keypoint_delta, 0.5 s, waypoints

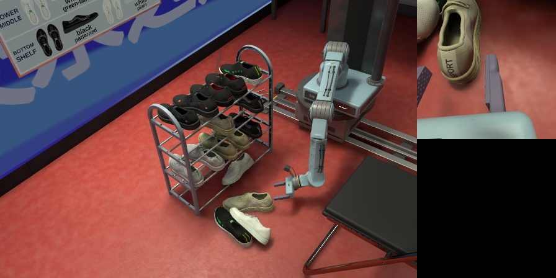R 184 1500 1262, -93 34 13, 13 -1 99, 72. Base. Camera 1593, -7 67 74, 99 10 0

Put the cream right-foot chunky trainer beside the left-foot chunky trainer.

R500519489504503491497504492
